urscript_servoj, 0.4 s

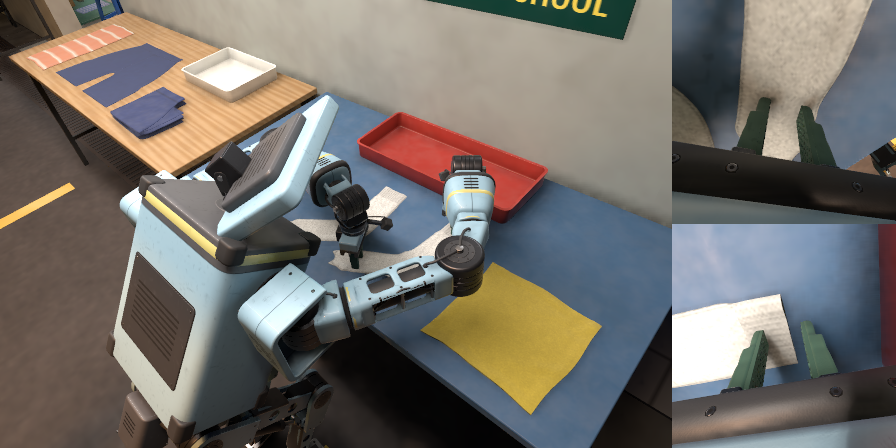R joints 130 35 -93 71 93 -91 -48, 644 -262 14, 1 -1 -100, 99 -10 1, 35. L joints 131 -5 -90 97 -85 89 -140, 376 -115 14, 0 0 -100, -89 -46 0, 29. Torso joints 260. Base. Camera -166 -715 945, 45 56 -70, 70 -71 -11
servoj([2.2698, 0.6114, -1.6156, 1.2451, 1.6199, -1.5834, -0.8359]) # right
rq_move(174) # right
servoj([2.2821, -0.0956, -1.5661, 1.6954, -1.4848, 1.5580, -2.4427]) # left
rq_move(188) # left
set_torso([0.260])
set_base([0.000, 0.000, 0.0000])

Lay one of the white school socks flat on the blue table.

servoj([2.2656, 0.6105, -1.6164, 1.2404, 1.6179, -1.5796, -0.8361]) # right
rq_move(255) # right
servoj([2.2777, -0.0975, -1.5727, 1.6956, -1.4885, 1.5555, -2.4409]) # left
rq_move(238) # left
